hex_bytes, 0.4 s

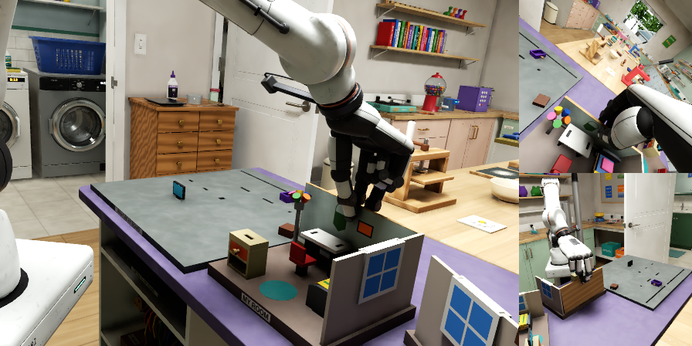R 185 239 712, 7 100 0, 78 -5 62, 0, tips 21 57 176, 34 78 177, 9 78 178, -14 61 79, -31 60 72. Base. Camera 378, 2 26 96, 100 -10 0

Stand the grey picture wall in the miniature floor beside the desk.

81480684880C7E6800FF180B7F37FF800800800800800800800800800800800800800800800
